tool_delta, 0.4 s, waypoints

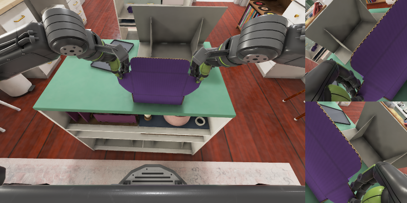R 153 327 327, 1 100 2, -28 -1 96, 0, tips 15 38 124, 25 54 126, 6 50 124, -10 43 56, -22 42 51. L -108 325 342, 0 100 1, -39 1 -92, 0, tips 15 -40 124, 23 -56 125, 6 -52 123, -10 -41 57, -22 -41 51. Base. Head 0 55. Camera 1226, 0 82 57, 100 0 0

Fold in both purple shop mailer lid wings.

R499508500501501477500t501513496i497490496m500498499r500500500l501500501 L499492500499501523500t501489496i499507497m500503498r499499499l500499499 B500500500 E501500
